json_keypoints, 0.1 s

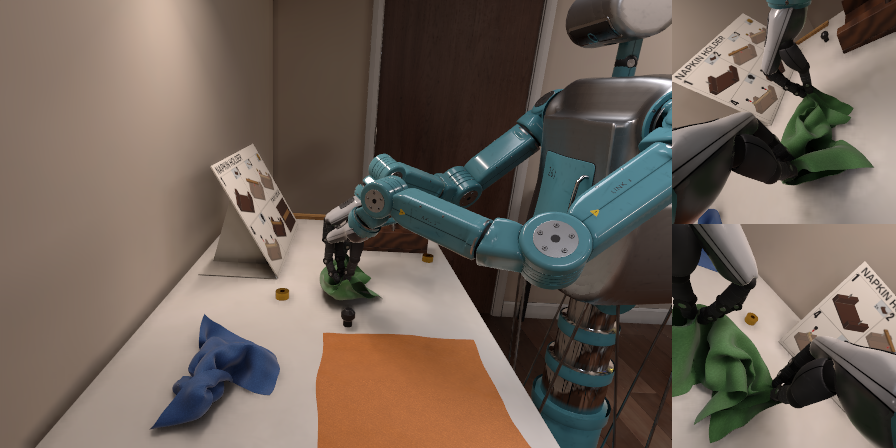R 596 -68 63, 0 0 -100, 100 8 0, 0, tips 14 38 125, 20 52 126, 3 53 126. L 587 76 64, 0 1 -100, -72 69 0, 0, tips 13 -37 125, 18 -51 126, 4 -52 125. Base. Camera 605 895 436, 0 -95 -30, -100 -2 4
{"right": {"points": [596.3, -68.5, 183.4, 586.0, -69.3, 63.5, 605.9, -67.6, 63.4], "thumb": [14.2, 38.1, 125.2], "index": [20.3, 51.8, 125.9], "middle": [3.1, 52.6, 125.8]}, "left": {"points": [587.1, 75.7, 184.1, 579.8, 83.4, 64.2, 594.3, 69.6, 64.1], "thumb": [13.5, -37.4, 125.4], "index": [18.3, -50.9, 125.5], "middle": [4.1, -51.9, 125.3]}, "base": [0.0, 0.0, 0.000]}

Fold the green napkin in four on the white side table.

{"right": {"points": [574.6, -75.6, 216.9, 564.4, -77.1, 96.9, 584.1, -74.0, 96.8], "thumb": [16.7, 58.9, 117.3], "index": [19.7, 39.8, 120.7], "middle": [4.1, 45.6, 122.2]}, "left": {"points": [572.6, 81.0, 217.2, 566.5, 89.1, 97.2, 578.8, 73.3, 97.2], "thumb": [16.6, -59.0, 117.1], "index": [19.4, -36.8, 119.5], "middle": [4.5, -45.9, 122.2]}}
